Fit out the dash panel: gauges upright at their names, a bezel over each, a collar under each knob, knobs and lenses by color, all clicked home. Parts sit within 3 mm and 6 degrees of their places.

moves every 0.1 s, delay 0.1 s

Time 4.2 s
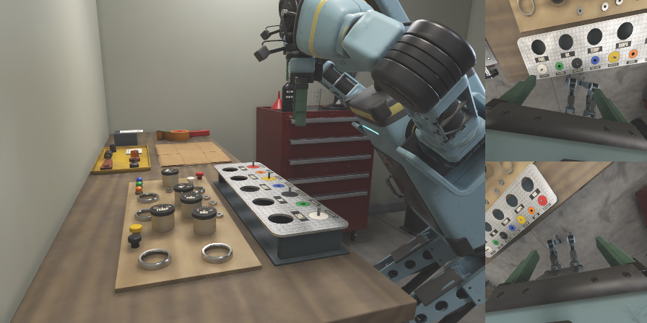C513 R538500527500600500510500600110e567482588 L529523432499600500510500599110e560496367

hold
R500501502 L497500500500501500500
R500502506500501500500 L491500501500503500460
R499506515500502500500 L478500504500508500500
R498511525500503500500 L463500507500514500500
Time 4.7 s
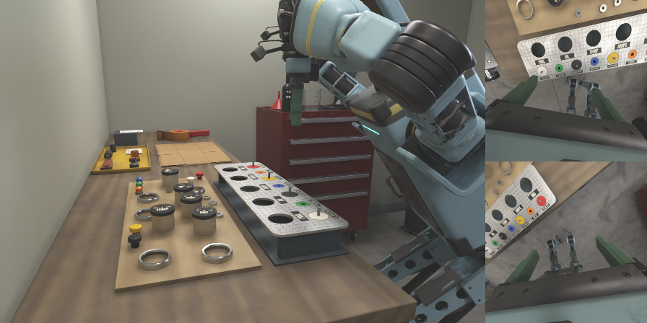C513 R538501528500600500511500599110e567482589 L526523432499600500514500599097e559496368

R497514532500504500500 L453500509500517500500
R497516535500505500500e512514527 L449500510500519500500e478499526
R497516536500505500500e515514527 L448507509500520501500e479501526
R498515537500504500500e515515525 L448518509500520501500e478507526
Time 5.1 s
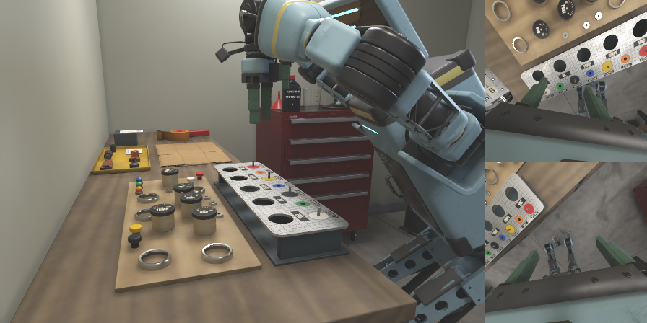C513 R536508545500600500518500598110e572489603 L503524436500600500543500590070e548496380

R497515536500504500500e515515524 L448532509500519501500e477516526
R497516536500505500500e516514522 L447544509500519501500e477520525
R497516536500505500500e517514521 L447551509500519501500e478523527
R497515536500505500500e517514519 L449552509500519501500e479524531
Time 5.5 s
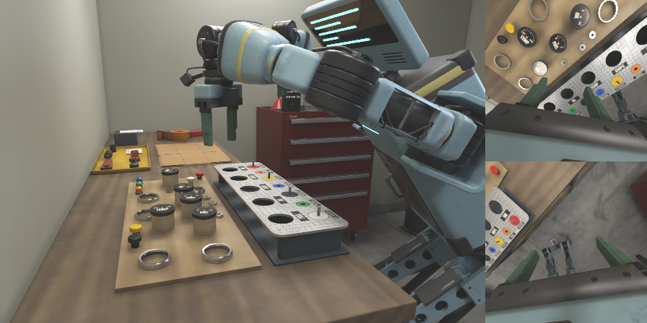C513 R535514559500600500524500597110e578495611 L483538439500600500565500576070e540502389

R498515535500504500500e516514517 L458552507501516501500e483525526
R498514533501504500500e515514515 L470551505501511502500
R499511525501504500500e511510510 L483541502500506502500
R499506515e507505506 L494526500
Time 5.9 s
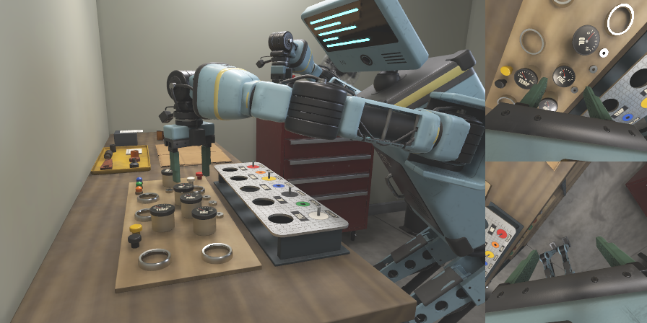C513 R534521574500600500530500595110e585501618 L467561442500600500579500561070e532513400

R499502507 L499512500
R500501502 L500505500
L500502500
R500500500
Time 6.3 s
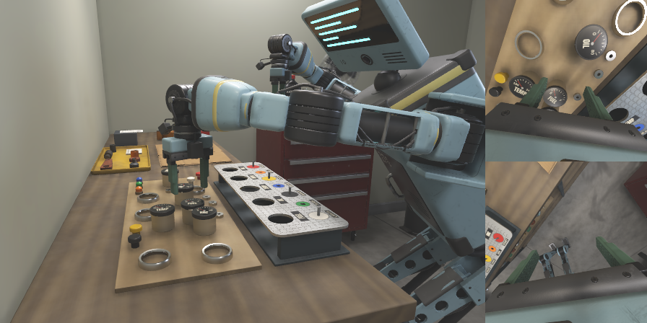C513 R534522576500600500531500595110e587502620 L466566442499600500580501560070e531516401

hold
hold
L501499497500495500500
L502499492500489500500
L505499483500480499500
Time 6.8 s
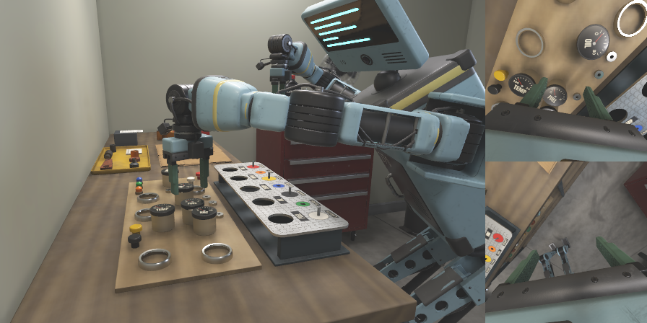C513 R534522577500600500531500595110e587502620 L467566441499600500576501565070e531516400

L507500476500473499500
L506500479500475500500
L505500486500483500500
L502499494500491500500
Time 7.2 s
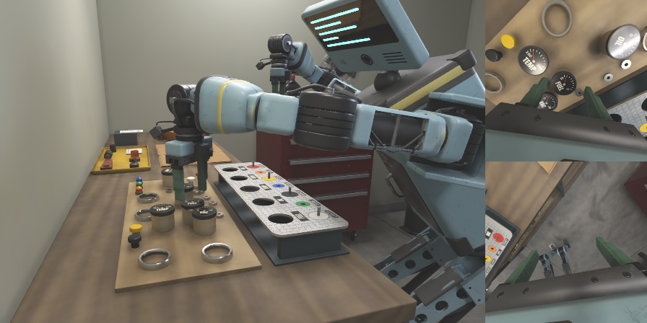C513 R534522576500600500531500595110e587502620 L469566432499600500550500587070e534517392

L500500498
hold
hold
hold
L500508501
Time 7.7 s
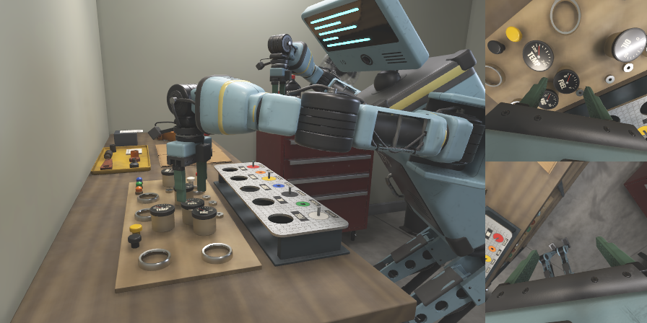C513 R534522576500600500531500595110e587502620 L470566431499600500545500589070e535517391

L500515501
L500514500
L500508499e500500499
L500503500
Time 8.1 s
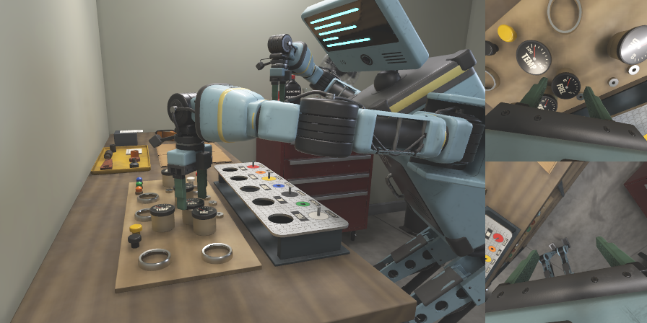C513 R534522576500600500531500595110e587502620 L470571432499600500545500589070e535519390

hold
hold
L500501499500500500472
hold
hold
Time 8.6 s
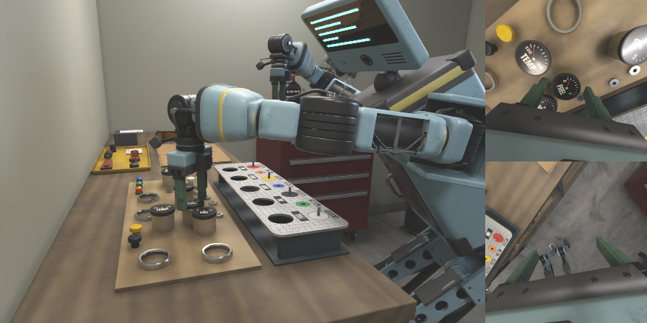C513 R534522576500600500531500595110e587503620 L470571432499600500545500589070e535518390

hold
hold
hold
L500487500
L500472500
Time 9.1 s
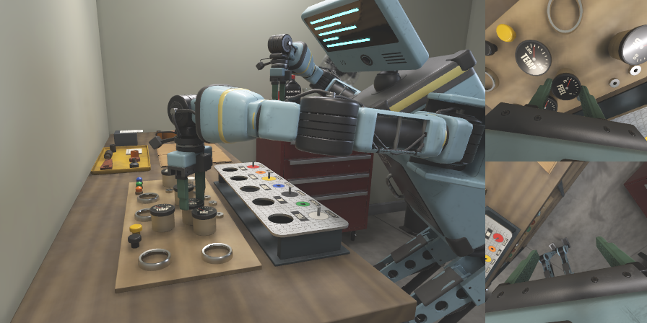C513 R534522576500600500531500595110e587503620 L470571431499600500545500589053e535518390

L501460500500499500500
L505457498500496500500
L518469491500482500500e511483485
L531485482500467500500e520489467
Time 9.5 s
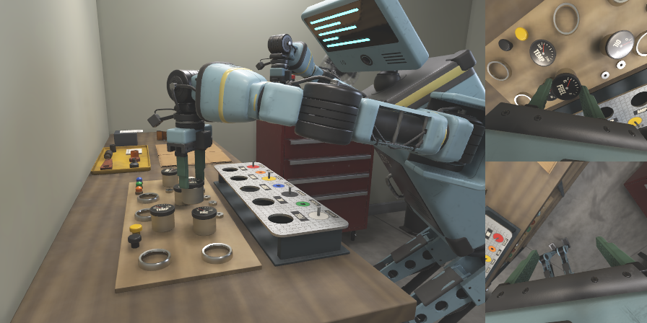C513 R534522577500600500531500595110e587503620 L470556431499600500543500590053e536512391

L540496476500458499500e527492459
L544501475501454499500e530496458
L546503476501452499500e532501459
L546503475500451499500e533505462
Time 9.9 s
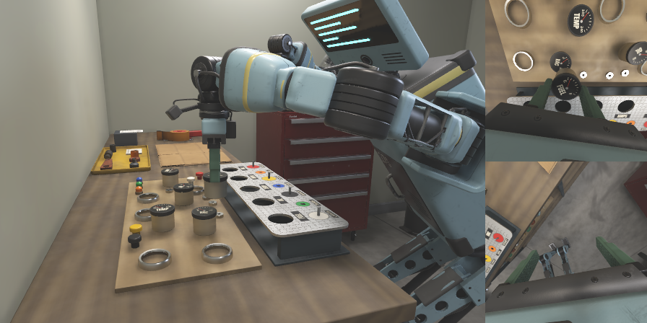C513 R534522576500600500531500595110e587503620 L486552422499600500485500599053e547509375

L547504474500450499500e536506464
L548505473500449499500e539507466
L544504476500454499500
L534504482500464499500
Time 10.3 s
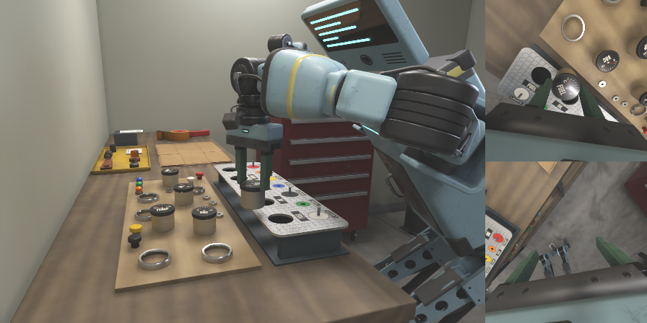C513 R534522576500600500531500595110e587503620 L507554411499600500421499562053e562511359

L522504489500477499500
L509502495500490499500
L502501499
hold
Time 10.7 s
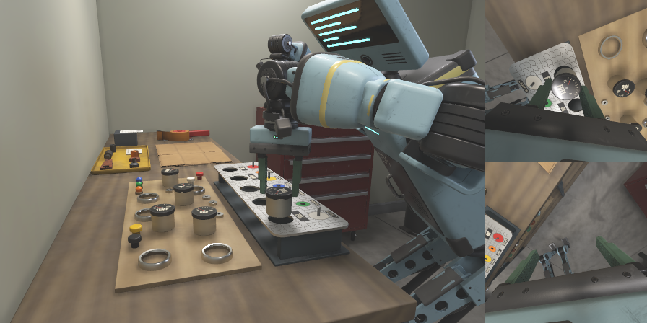C513 R534522576500600500531500595110e587503620 L517555405499600500404500529053e571514352

hold
L500500500
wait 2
L502503499500499500500
L503506498499499501500
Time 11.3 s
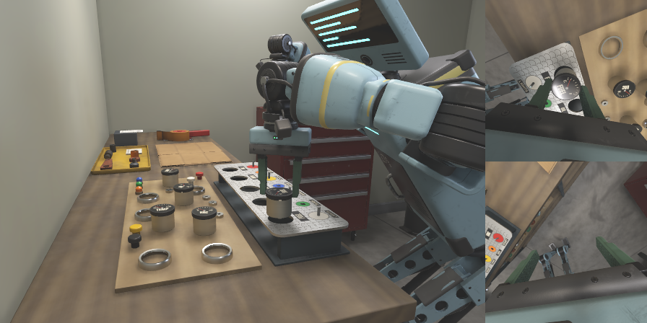C513 R534522576500600500531500595110e587503620 L517555405500600500404500529053e571514353

L502508499
L501510500
L500514500
L500517500
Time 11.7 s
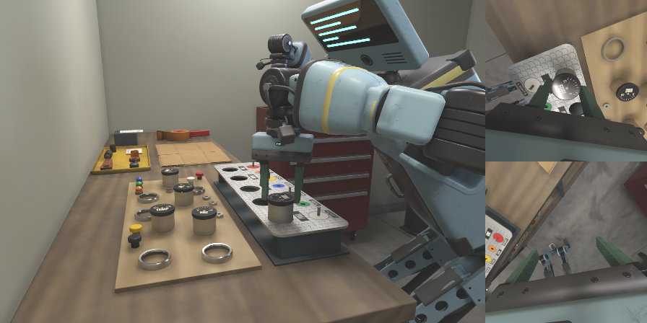C513 R534522576500600500531500595110e587503620 L518559405499600499404499528053e572516352

L500518500
L500516500
L500510500
L500504500
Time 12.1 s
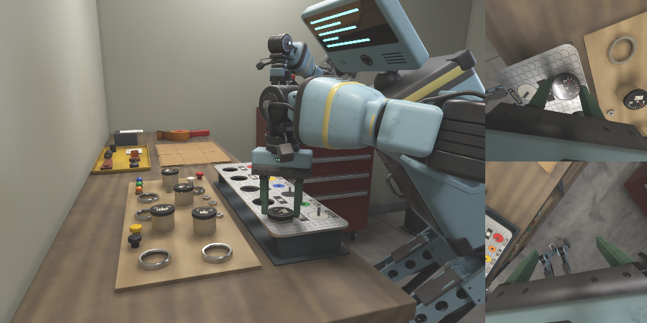C513 R534522576500600500531500595110e587503620 L518567405499600499404499528053e572518351

L500501500
hold
hold
L500500500
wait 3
L500500500500500500511
hold
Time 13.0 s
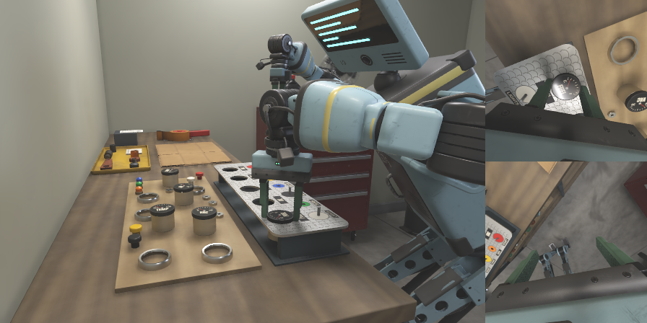C513 R534522576500600500531500595110e587503620 L518568405499600499404499528053e572519351

hold
hold
L499496500500501500500
L498484501500503499500
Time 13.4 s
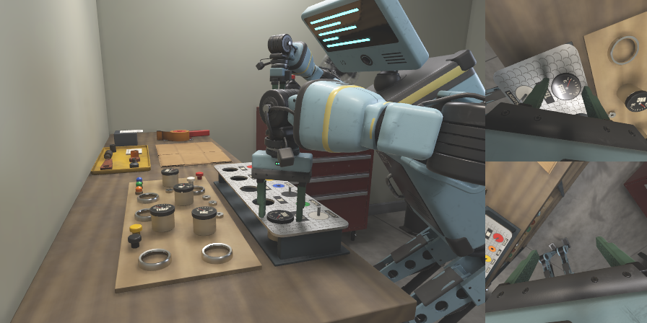C513 R534522576500600500531500595110e587503620 L518568405499600499404499529064e572519351

L493476505500510499506
L482478511500524500500
L472484515500537500500
L466493518500545500500e471490522
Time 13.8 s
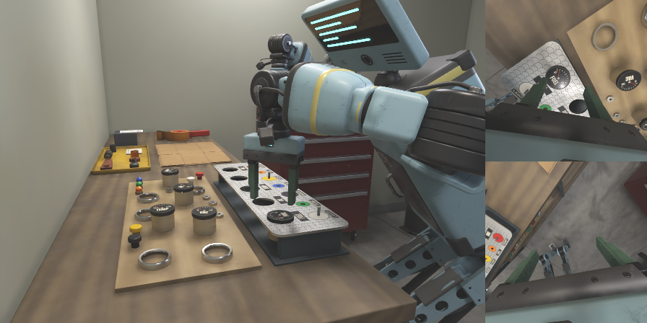C513 R534522576500600500531500595110e587503620 L512559408499600499415500552070e568516354

L463499520500548500500e471491524
L463501521500549500500e471494526
L464501521501550500500e472497527
L463502520501550501500e473500528
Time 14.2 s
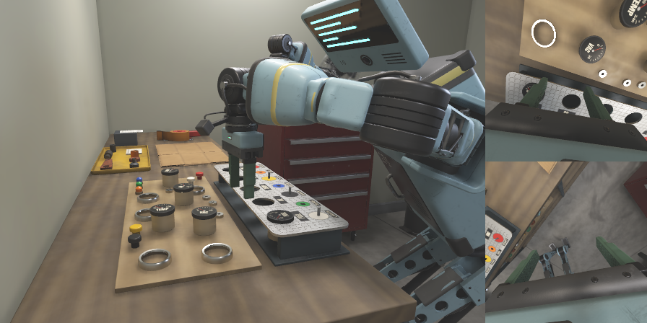C513 R534522576500600500531500595110e587503620 L496558417500600499472501596070e555512365

L463503520500550501500e474501530
L464504520500549501500e475501532
L468504518500543501500
L477504512500531501500
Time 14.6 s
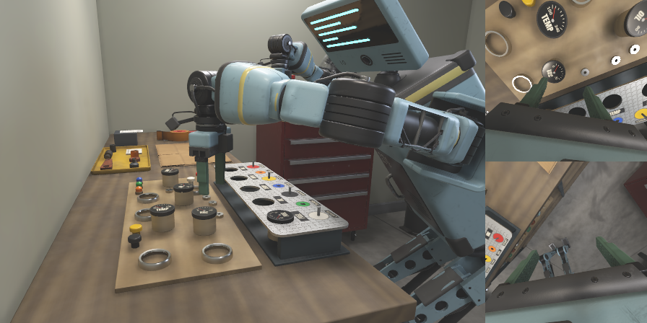C513 R534522577500600500531500595110e587503620 L479559427500600500550500586070e541513382

L487503507500518501500
L494502503500508500500
hold
hold
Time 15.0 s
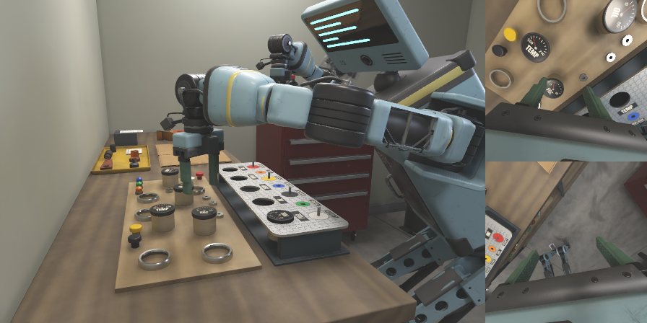C513 R534522576500600500531500595110e587503620 L475560428500600500564500577070e538514385

L500500499500500501500
hold
hold
B501499501
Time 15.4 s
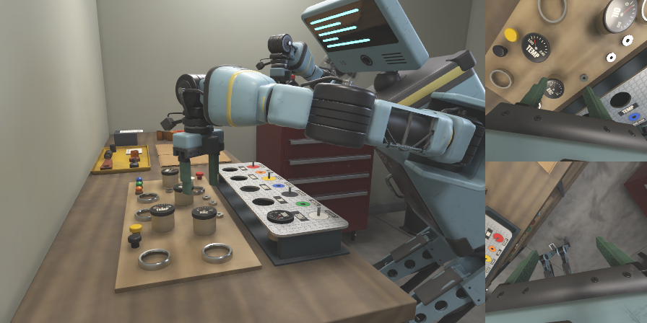C513 R534522576500600500531500595110e587503620 L475561428499600500564500577070e538514385

B505495505
B513489511
B520483518
B527477523
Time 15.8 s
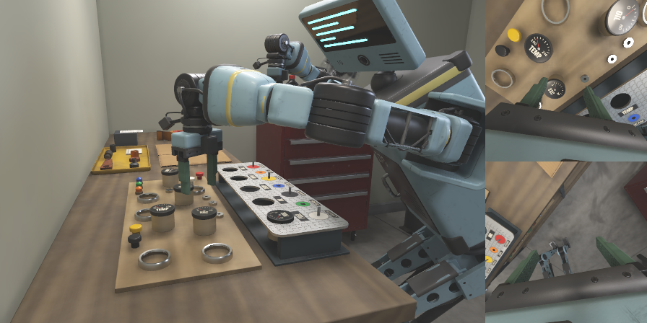C513 R529522577500600500529500596110e582503622 L474560428499600500562501578070e538514386

B532473528
B536470531
B538468533
B538467534
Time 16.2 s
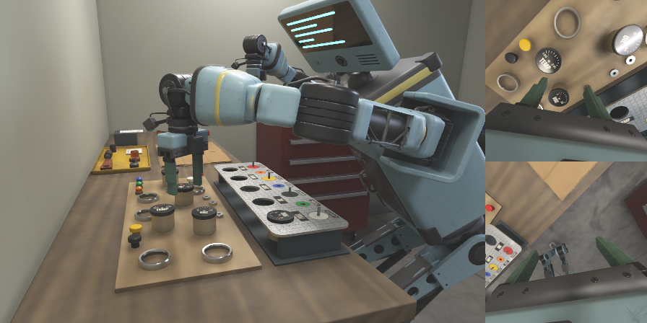C513 R507522581500600500521500598110e559503629 L466560427499600500555500583070e534514391

B538468534
B535470531
B532473527
B527478523
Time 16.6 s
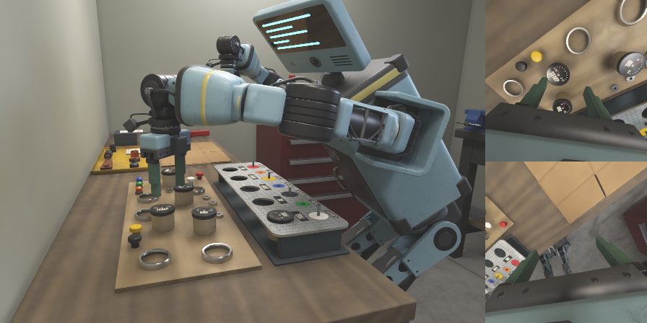C513 R483522583500600500511500599110e529503636 L457561426499600500547500588070e529514396

B520483518
B513489512
B506495505
hold
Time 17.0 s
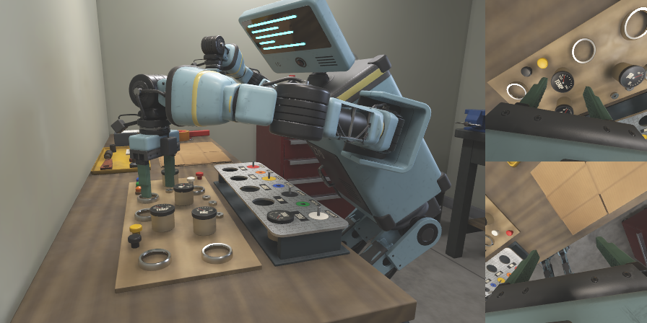C513 R471522583500600500506500600110e512503639 L452561425500600500542500591070e525514399

hold
hold
hold
hold
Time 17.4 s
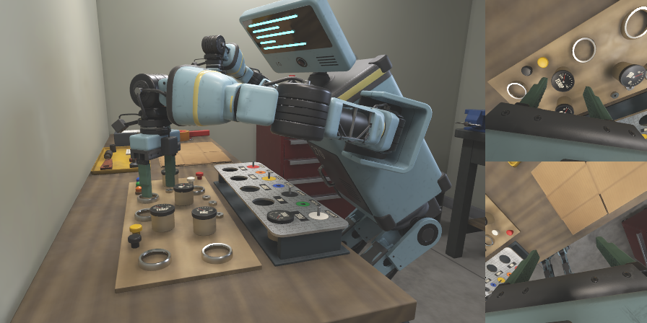C513 R471522583500600500506500600110e511503639 L453560424499600500542500591070e525514399

hold
hold
L500507498
L500514496
L500514497
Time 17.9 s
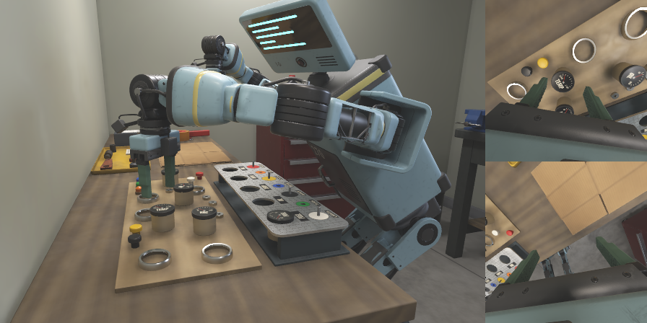C513 R471522583500600500506500600110e511503639 L453562424499600500542501591070e525514399

L501509499
L500505500
hold
L500500500
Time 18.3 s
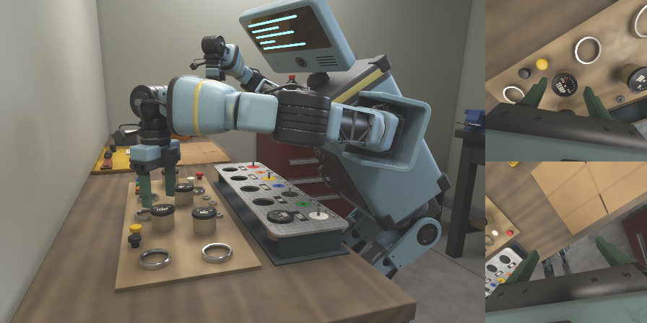C513 R471522583500600500506500600110e511503639 L453566423499600500542500591070e525516398

hold
hold
L502500499
L504500497
L504500497
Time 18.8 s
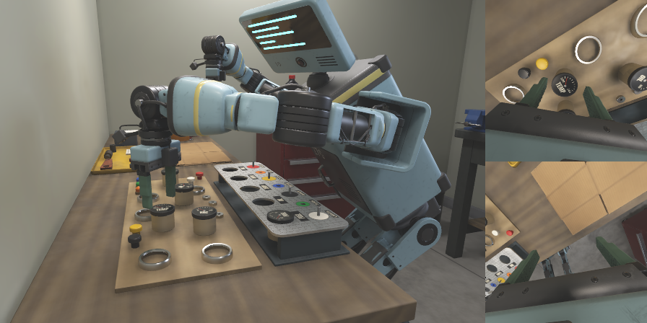C513 R471522583500600500506500600110e511503639 L454566423499600500542501591070e526516397

L503500498
hold
hold
L500500500
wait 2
L500507500
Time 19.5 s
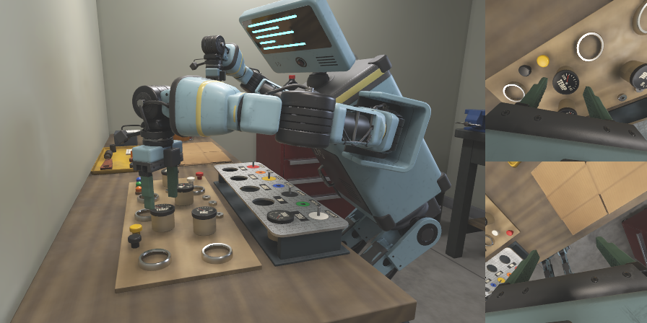C513 R471522583500600500506500600110e511503639 L454566422499600500542500591070e527516396

L500513500
L500512499
L500508499
hold
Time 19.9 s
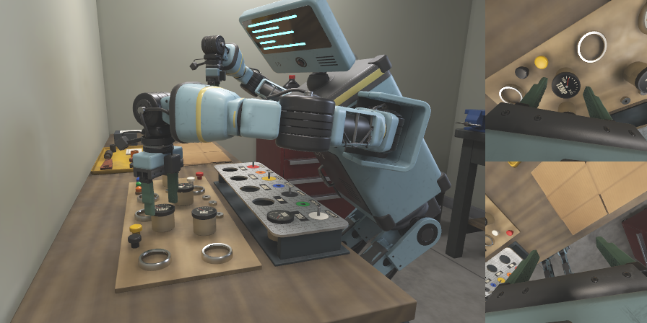C513 R471522583500600500506500600110e511503639 L454570422499600500542500591070e527519396

hold
L500500500500500500472
hold
hold
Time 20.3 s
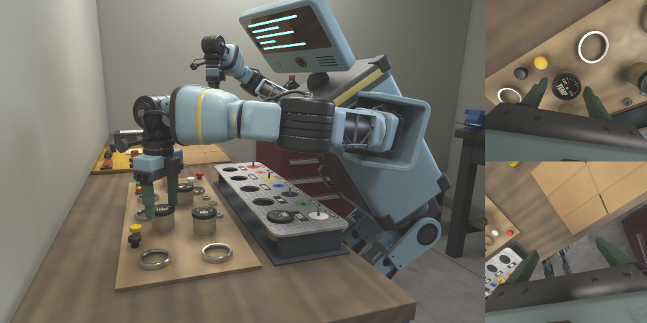C513 R471522583500600500506500600110e511503639 L454571422499600500542501591062e527519396

hold
hold
hold
L501487501500499500500
L505473503500496499500e501485502
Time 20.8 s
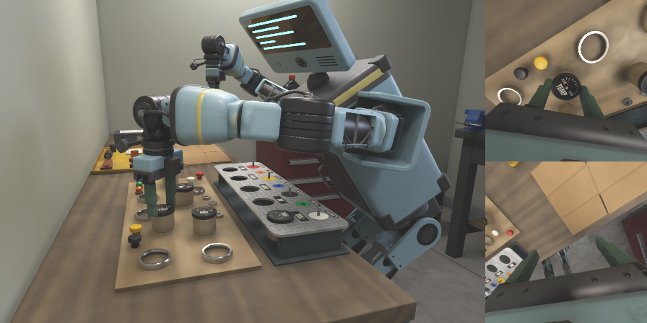C513 R471522583500600500506500600110e511503639 L455571422500600500542501591053e527519396

L518460512500483500500
L532457520500470500500
L541470523500464499500e520480489
L543487525500461499500e520485489
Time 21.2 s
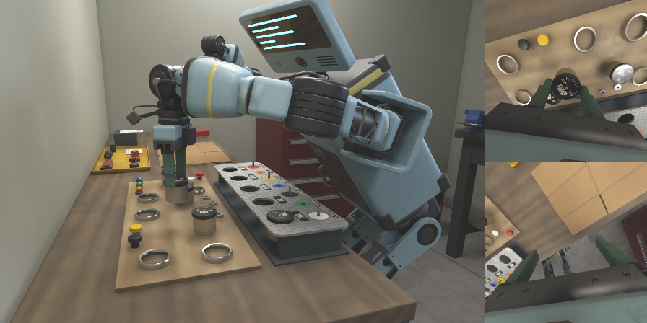C513 R471522583500600500506500600110e511503639 L464554428499600500512500599053e531511394

L543497526500460499500e518490490
L543501527500460499500
L544503526500460499500
L544504526501459499500
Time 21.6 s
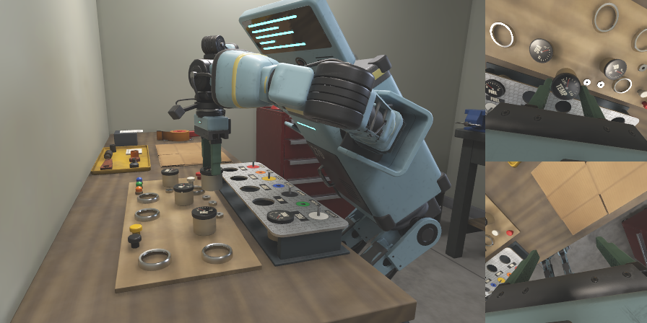C513 R471522583500600500506500600110e511503639 L483553440499600499453501588053e539506390

L544503527501459500500e511491497
L539504524500464500500e508492498
L531504518500472499500e503498499
L518503511500482499500
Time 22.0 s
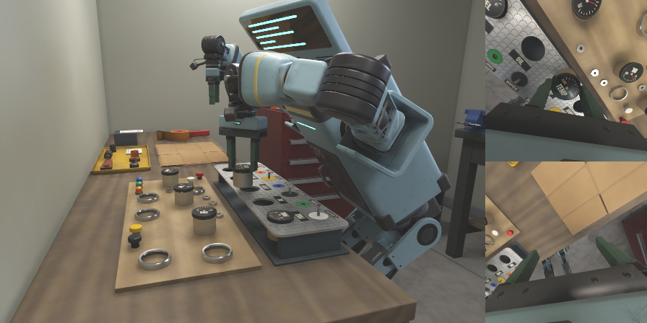C513 R471522583500600500506500600110e511503639 L501554451499600499413499550053e544503388

L507502505
hold
L500501500
hold
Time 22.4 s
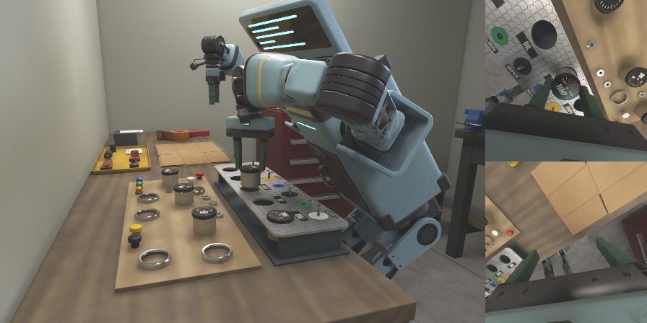C513 R471522583500600500506500600110e511503639 L504555453500600500408500540053e543503388

hold
hold
L499503501
L499506501499500501500
L499508500
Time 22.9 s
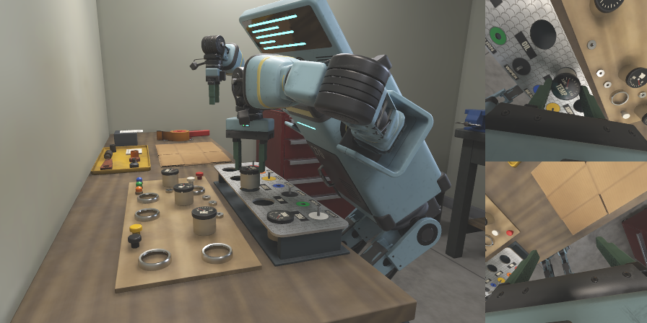C513 R471522583500600500506500600110e511503639 L503556453500600499408500540053e543504388

L500510500
L500514500
L499520499
L499520499
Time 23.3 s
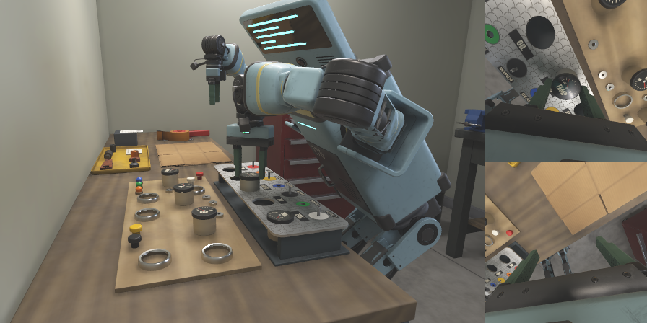C513 R471522583500600500506500600110e511503639 L503563453499600499409500540053e542507387

L500516500
L500510500
L500505500
hold
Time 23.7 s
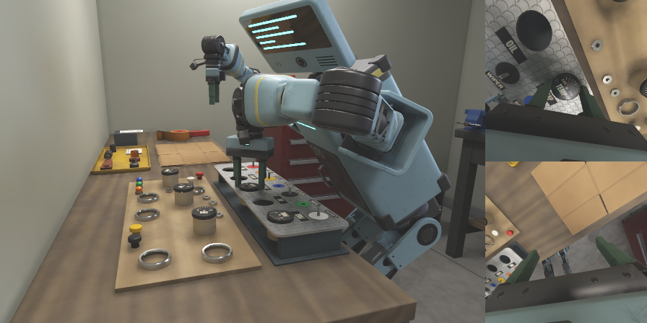C513 R471522583500600500506500600110e511503639 L503567453499600499409499540053e541509387

hold
L500500500500500500500
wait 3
L500500500500500500511
hold
hold
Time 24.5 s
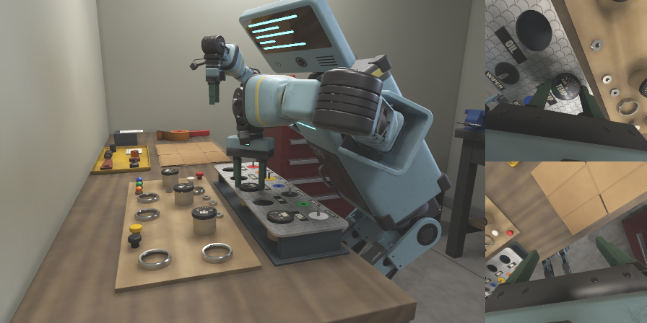C513 R471522583500600500506500600110e511503639 L503567453498600499408499540056e542509387

hold
hold
L499496500
L499491500500502500500
L493489502500511500500
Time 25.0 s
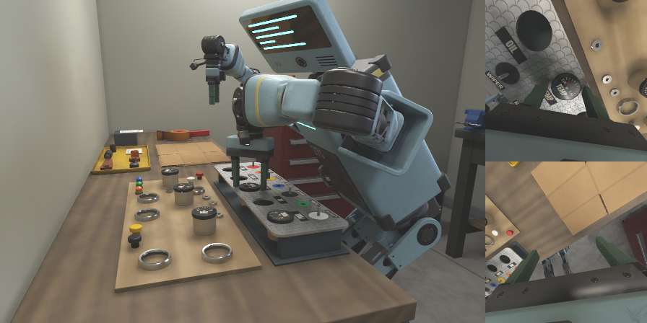C513 R471522583500600500506500600110e511503639 L503567453498600499408499540064e542509387

L484490504500522499506
L475495506500533499500
L468498507500543500500e481501513
L465500508500547500500e479500516
